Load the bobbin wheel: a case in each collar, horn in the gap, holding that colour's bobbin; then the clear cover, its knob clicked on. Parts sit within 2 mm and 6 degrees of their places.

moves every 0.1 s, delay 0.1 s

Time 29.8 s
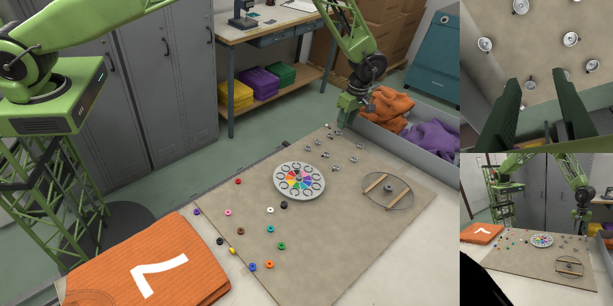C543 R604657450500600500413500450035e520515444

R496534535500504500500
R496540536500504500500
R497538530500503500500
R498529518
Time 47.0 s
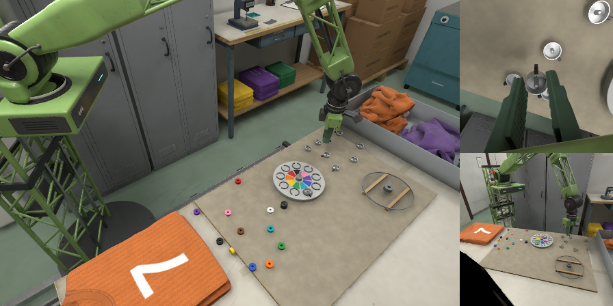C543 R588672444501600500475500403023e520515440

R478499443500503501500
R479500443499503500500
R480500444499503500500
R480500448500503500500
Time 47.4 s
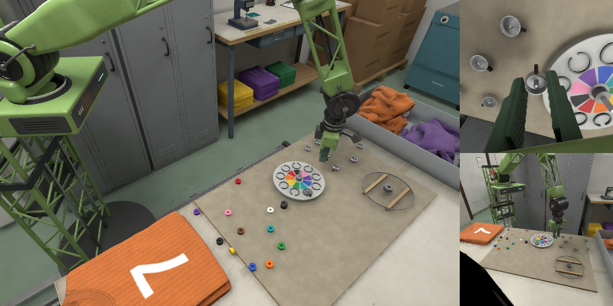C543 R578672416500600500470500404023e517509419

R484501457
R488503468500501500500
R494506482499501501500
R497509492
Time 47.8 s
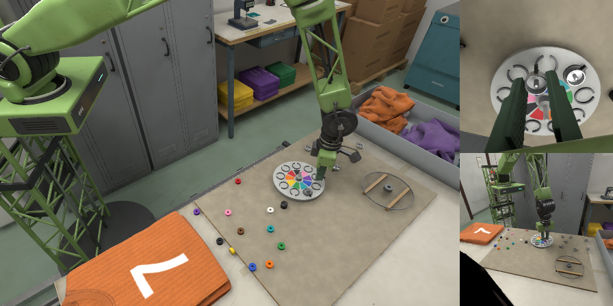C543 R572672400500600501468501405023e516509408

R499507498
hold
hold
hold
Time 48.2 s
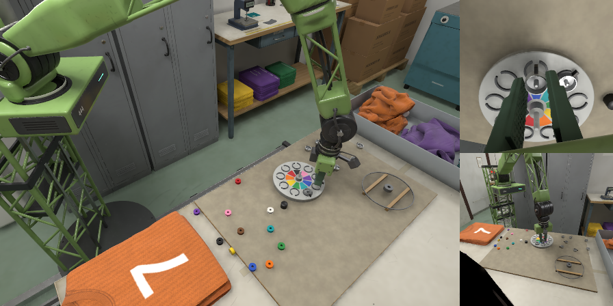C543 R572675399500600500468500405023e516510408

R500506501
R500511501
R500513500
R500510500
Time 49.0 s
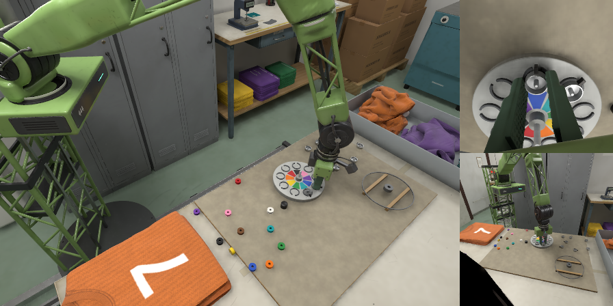C543 R571680399500600500468500405023e518515408

hold
hold
hold
R501500500500500499510
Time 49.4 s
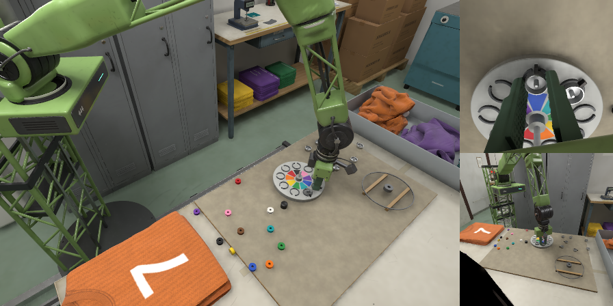C543 R571681399500600500468500405023e519515407

R501499500500500499507
R500499500500500500500
hold
hold
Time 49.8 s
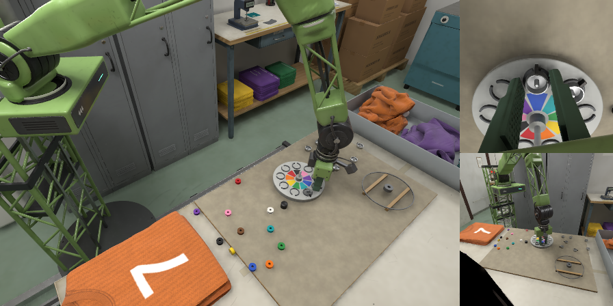C543 R572681399500600500468500405030e518515407

hold
hold
hold
R500493500
R501486500500499500508
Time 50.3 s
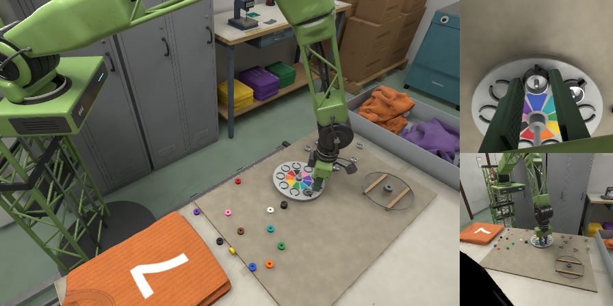C543 R572680399500600500468500405030e518514408

R504481503500497500500
R510483508500493500500
R520489516500487500500
R529495523500480500500
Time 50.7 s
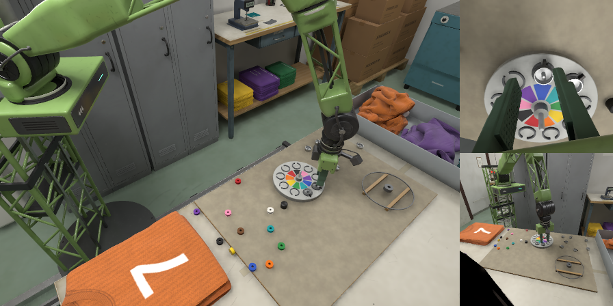C543 R575673401500600500475500403038e517510409

R538500530500474501500
R544501534500471500500
R546501536500469500500
R546500536500469500500
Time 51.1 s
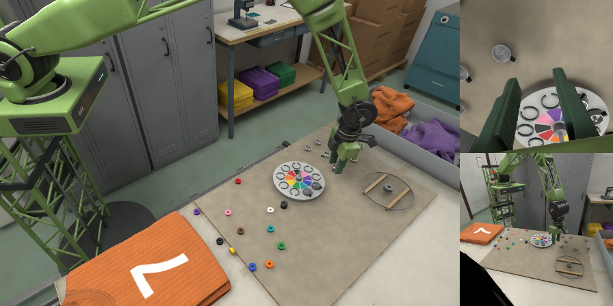C543 R594673416500600500519500402038e522520421

R545501535500470499500
R542502532500472499500
R534506526500477499500
R525511519500483500500
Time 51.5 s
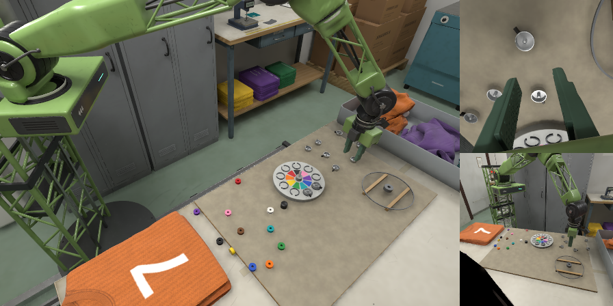C543 R610673428500600500553500415038e525529429

R515513511501491500500
R506512505501496499500
R502507500500499499500
hold
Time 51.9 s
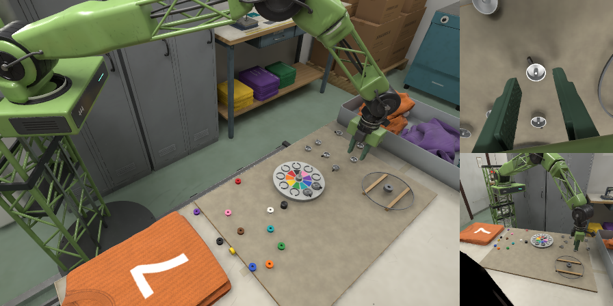C543 R615678432500600500564500423038e528539433

hold
hold
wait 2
R500506501500499500500
R500512501500498500500
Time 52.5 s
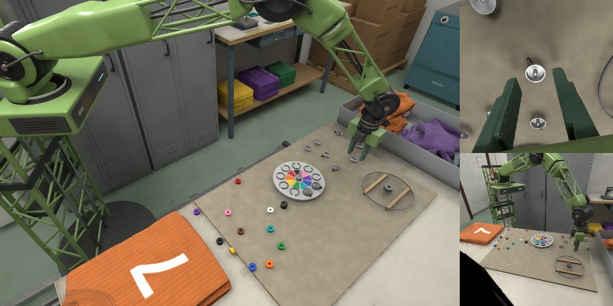C543 R615679432500600500564500423038e528539433

R500515501
R500512500500499500500
R500508500
R500505500
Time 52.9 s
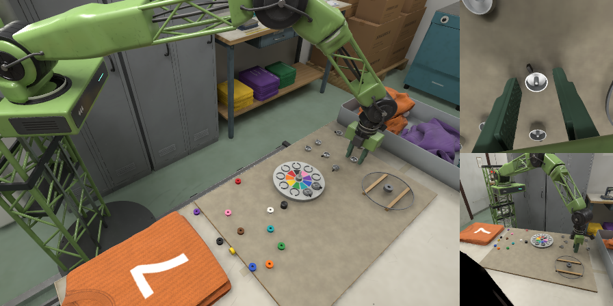C543 R615684433500600500565500424038e529543433

hold
R500500500500500500480
hold
hold
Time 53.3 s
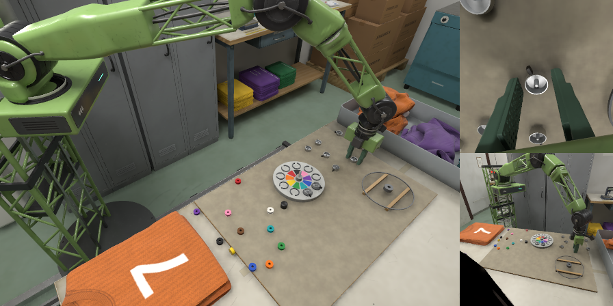C543 R615685433500600500565500424028e529544433

hold
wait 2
R500492500
R499483500
R494472497500503500500
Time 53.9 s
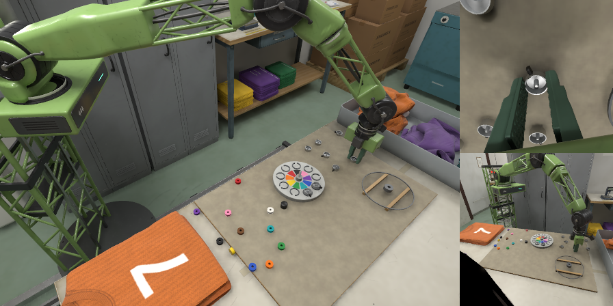C543 R615684433500600500565500424023e529544433

R487469493500507500500
R475475485500514500500
R464487479500521500500
R454496473500526501500
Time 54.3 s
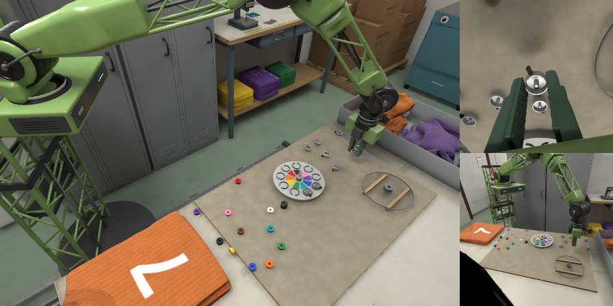C543 R610673430501600500557500418023e525530431

R448498470500529501500
R446499469500530500500
R448500471500528500500
R457501476500523501500
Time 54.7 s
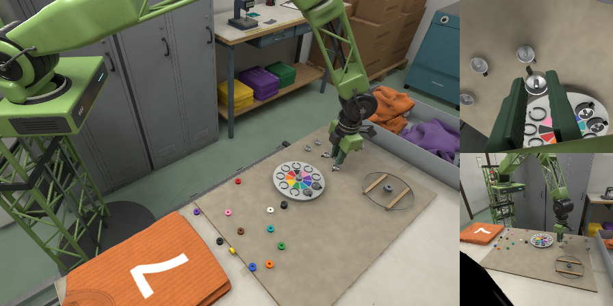C543 R586672416501600500514500401023e519512420

R469503482500517501500
R483506490500510501500
R492508496500505501500
R498507499
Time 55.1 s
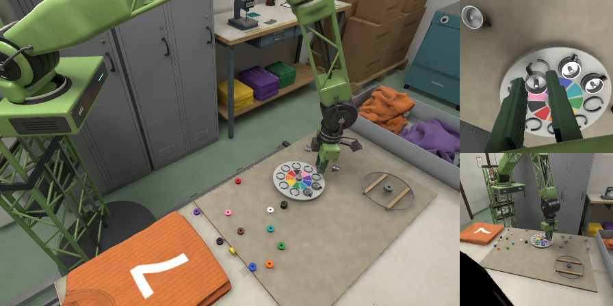C543 R575673409500600500493500400023e517509416

hold
hold
hold
R500505500
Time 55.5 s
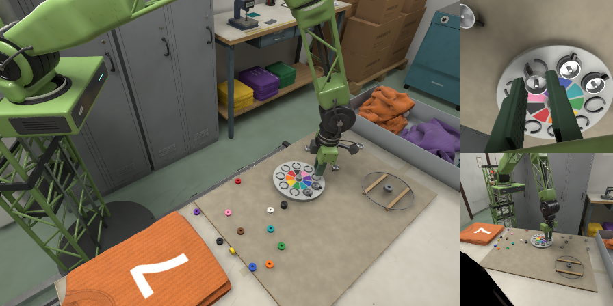C543 R574674409500600500491500400023e518510415

R500511500
R500513500
R500511500
R500507500
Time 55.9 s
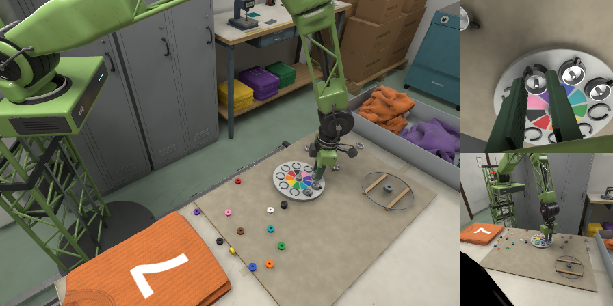C543 R574679409500600500491500400023e519514415

R500505500
R500503500
R500502500
R500502500
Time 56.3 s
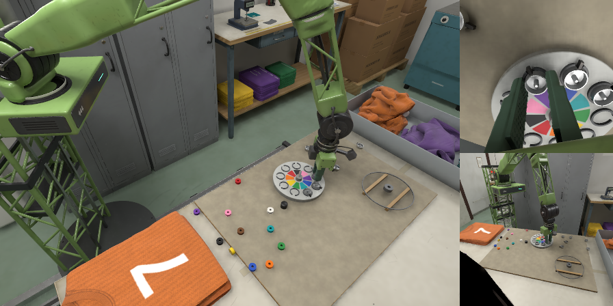C543 R574681409500600500491500400023e520515415

hold
hold
hold
R500499500500500500510
R500499500500500500507
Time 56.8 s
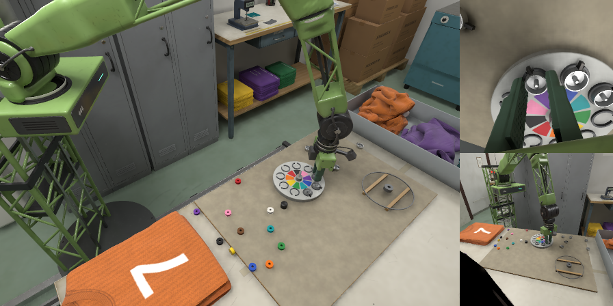C543 R574681409500600500491500400023e520516415

hold
hold
hold
R500491500
R500483502500499500508
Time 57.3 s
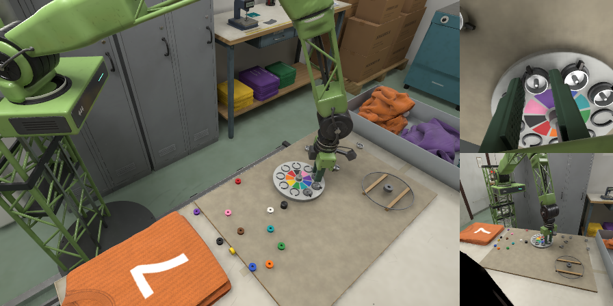C543 R574681409500600500491500400030e520516415

R502480507500495499500
R505485515500488500500
R509492530500476500500
R513497544500464500500
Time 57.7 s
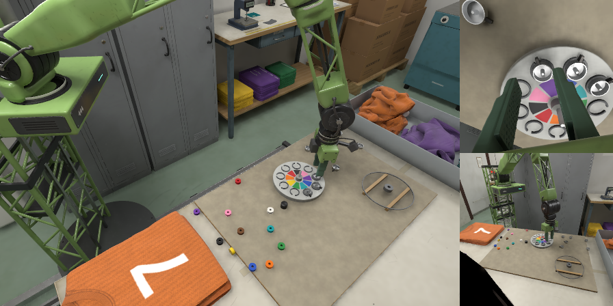C543 R575674412500600500500500400038e518510418

R515500554500456500500
R517500558500452500500
R518499560500451500500
R517501559500451500500
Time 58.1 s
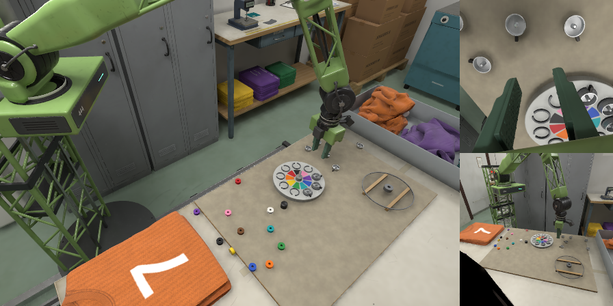C543 R581673433500600500557500418038e519512433

R514506550500459500500
R511509538500469500500
R507512523501481500500
R503513511501491500500
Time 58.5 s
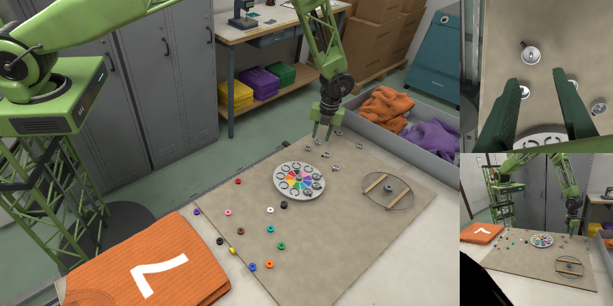C543 R587675455500600500593500464038e521517448

R501509502500497500500
R500503500
hold
R500500500
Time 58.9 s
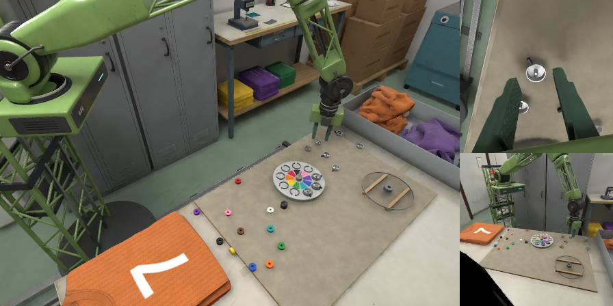C543 R588678457500600500596500473038e522521450

R500500500
R500505500
R500511500
R500515501
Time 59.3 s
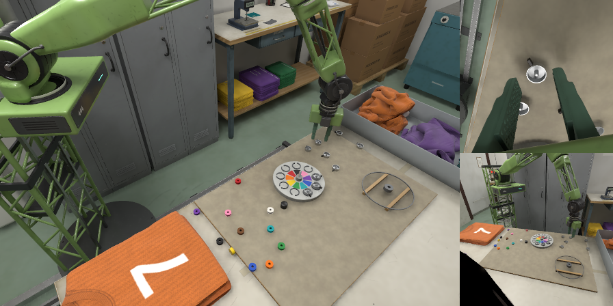C543 R588680457500600500596500473038e522521450

R500514501
R500509500
R500504500
R500501500
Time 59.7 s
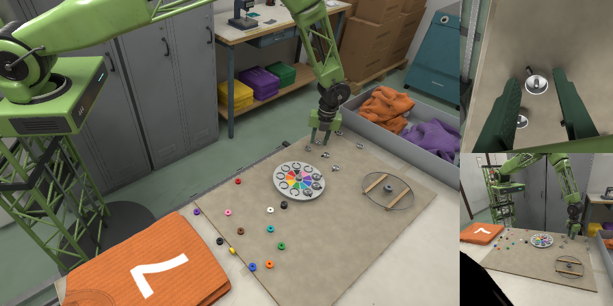C543 R588685458500600500596500472038e523526451

R500501500500500499480
hold
R500500500500500500500
hold
